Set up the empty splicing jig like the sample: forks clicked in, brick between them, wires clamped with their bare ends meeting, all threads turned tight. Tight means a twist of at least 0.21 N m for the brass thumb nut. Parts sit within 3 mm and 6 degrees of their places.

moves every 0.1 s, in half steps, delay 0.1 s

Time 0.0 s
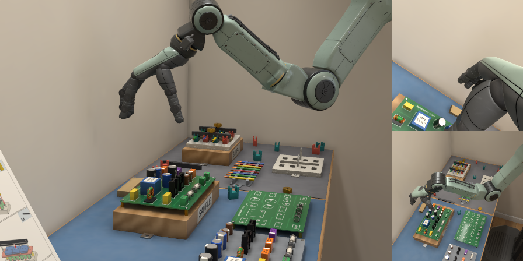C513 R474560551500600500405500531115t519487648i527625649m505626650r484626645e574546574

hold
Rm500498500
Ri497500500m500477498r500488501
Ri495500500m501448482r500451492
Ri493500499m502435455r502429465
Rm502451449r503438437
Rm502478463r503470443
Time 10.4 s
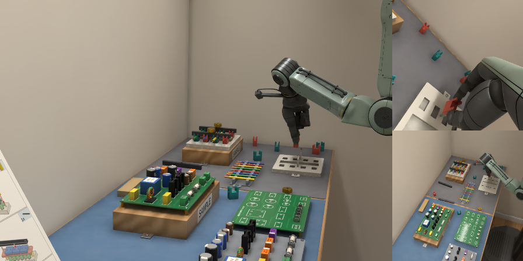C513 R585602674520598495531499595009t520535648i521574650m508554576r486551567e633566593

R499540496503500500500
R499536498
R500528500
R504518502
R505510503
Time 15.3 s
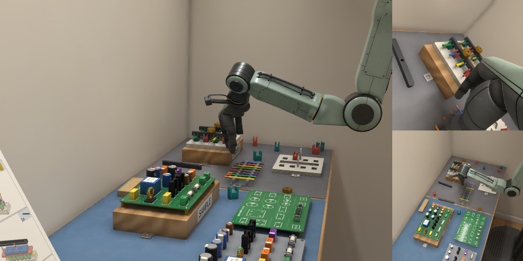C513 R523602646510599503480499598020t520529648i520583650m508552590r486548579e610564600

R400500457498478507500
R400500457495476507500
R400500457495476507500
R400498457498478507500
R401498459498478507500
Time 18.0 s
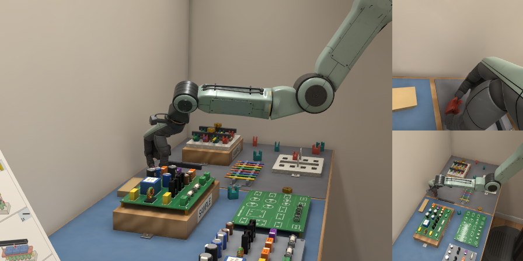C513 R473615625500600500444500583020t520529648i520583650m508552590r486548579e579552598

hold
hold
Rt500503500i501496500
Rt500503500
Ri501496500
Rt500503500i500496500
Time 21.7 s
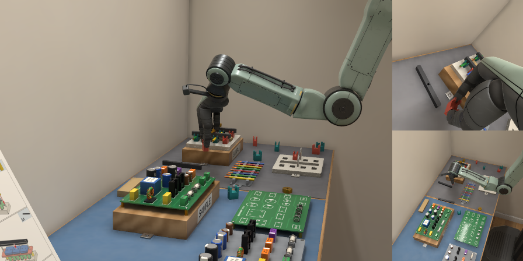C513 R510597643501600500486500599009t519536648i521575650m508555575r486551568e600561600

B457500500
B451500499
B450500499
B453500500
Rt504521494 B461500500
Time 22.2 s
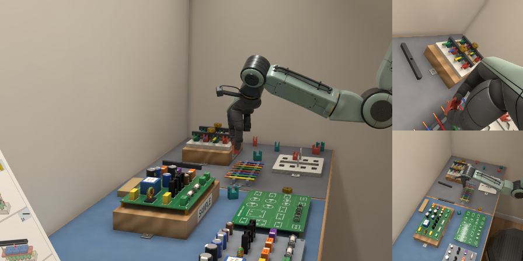C513 R537597635500600500486500599009t519536648i521575650m508555575r486551568e627561592

B472500500
B485500500
hold
hold
hold
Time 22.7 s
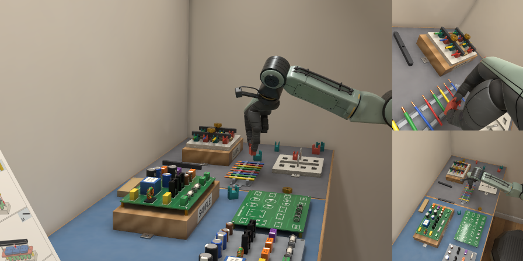C513 R544597632500600500486500599009t520537648i521575650m508555575r486551568e635561589

hold
hold
hold
hold
hold
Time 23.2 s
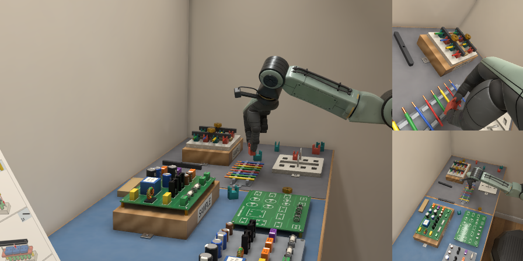C513 R544597632500600500486500599009t520537648i521575650m508555575r486551568e634561589

R505488503500504500500
R514476507500508500500
R520480511500510500500
R526492515500510500500
R541500523500514500500
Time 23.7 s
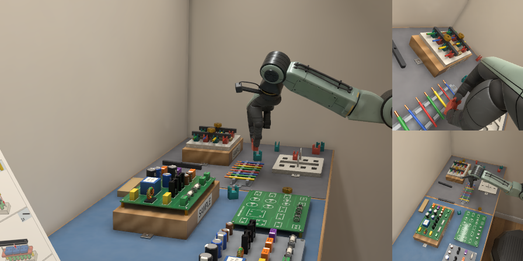C513 R547593634500600500492500600009t520537648i521575650m508555575r486551568e634561590

R556500531500520500500
R574498539500524500500
R585500546499528498500t502521493
R579500543500526497500
R565500536502522499500
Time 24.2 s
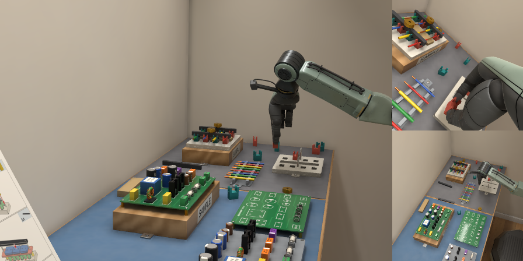C513 R568593645500600499516501599009t520537648i521575650m508555575r486551568e645563591

R546502526502516499500
R534504518502512499500
R530516516502512499500
R527526516500512500500
R516526510499510498500
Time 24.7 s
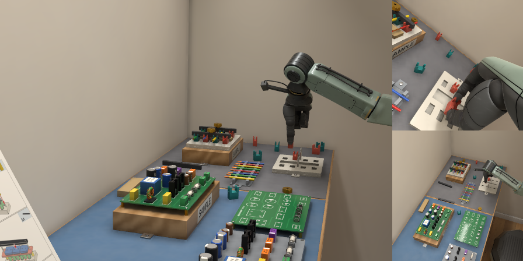C513 R577596651500600500528500596009t520537648i521575650m508555575r486551568e649564590

R507522502500506497500
R502514499502504499500
R500506500
R500502500
hold
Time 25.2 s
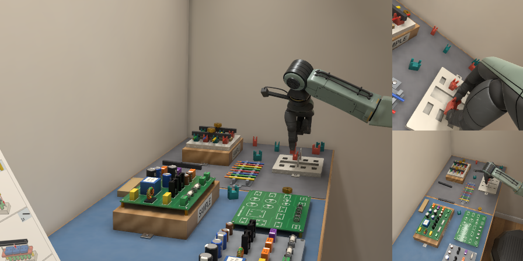C513 R579600651500600500532500595009t520537648i521575650m508555575r486551568e650564590

hold
R502522499503496503500
R502542496505494503500
R503548495505496503500
R502544499
R504532502
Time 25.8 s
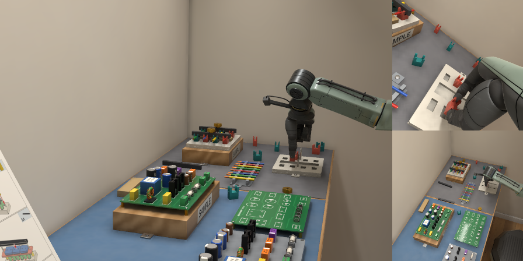C513 R579609651499600503529497596009t520537648i521575650m508555575r486551568e655565588

R503514503
R501506502
R500506500
hold
hold
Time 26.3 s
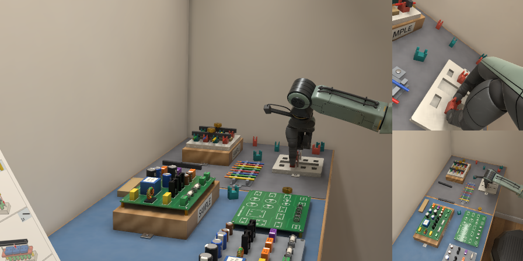C513 R579612651498600503529498596009t520537648i521575650m508555575r486551568e656565588

hold
R500504500t503531488i506470487m500499501
R500510500t503534486i506467485
R500516500t503536486i507465485
R502526499
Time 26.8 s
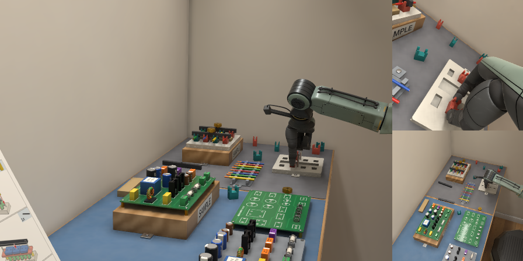C513 R579613651498600503529497596008t520537648i521574649m508554576r486551568e655565588

R503534500
R503538500
R503538500
hold
R503528500
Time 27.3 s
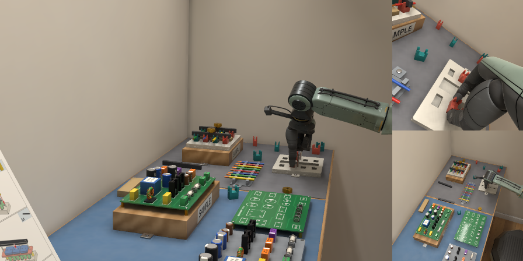C513 R579613651497600504530497595008t519537648i521574649m508554576r486551568e655565588

R503518500
R503512500
R503506500
hold
hold
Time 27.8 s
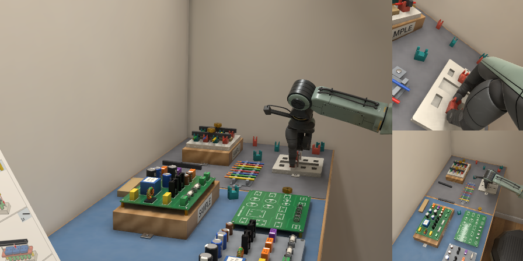C513 R579613651498600503530497596008t520537648i521574650m508554576r486551568e656565588

R502506499t503528490i505474489
R500504500t501510497i502491497
Rt500499500i499500500
R500500500i499500500
R501488502t499499500i499500500
R503480500i500500499
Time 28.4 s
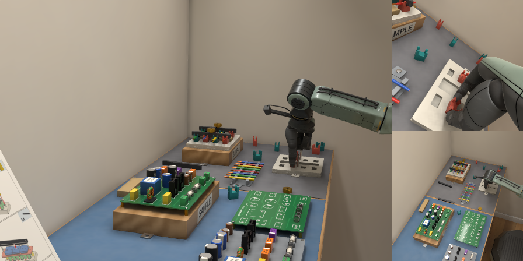C513 R579612651498600503529497596011t520534649i521576650m508554576r486551568e655565588

R502482499t500498500i500502500
Rt500496500i499506500m500500502r500499503
Rm500497505r500498507
Rt500498500m500499508r500497508
R498500501t500503500i500498500m499500512r500498509
